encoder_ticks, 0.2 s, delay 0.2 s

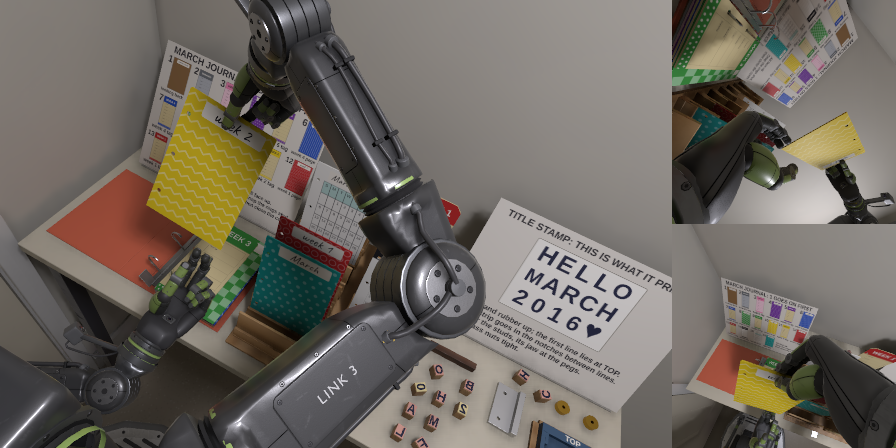R joints 101 27 -67 91 90 -92 79, 482 -17 411, -30 42 -86, 94 -2 -34, 0, tips 14 42 124, 25 51 126, 5 53 125, -10 42 56, -22 41 51. L joints -2 8 -63 102 68 59 89, 359 -28 205, 51 -16 85, -86 -6 50, 31, tips 15 -24 124, 24 -70 125, 7 -70 125, -10 -40 66, -21 -40 59. Torso joints 460. Base. Camera 62 -296 824, 62 13 -77, 42 -89 19
3193,2350,1284,3080,3074,1005,2948,0,14,42,124,25,51,126,5,53,125,-10,42,56,-22,41,51,2027,2142,1327,3204,2825,2720,3064,31,15,-24,124,24,-70,125,7,-70,125,-10,-40,66,-21,-40,59,460,0,0,2048

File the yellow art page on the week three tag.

3190,2350,1285,3085,3077,1004,2953,0,20,78,104,18,31,116,5,37,115,-10,43,56,-21,41,51,2027,2142,1327,3203,2825,2719,3064,32,15,-24,124,24,-70,125,7,-71,125,-10,-40,66,-21,-40,59,460,0,0,2048
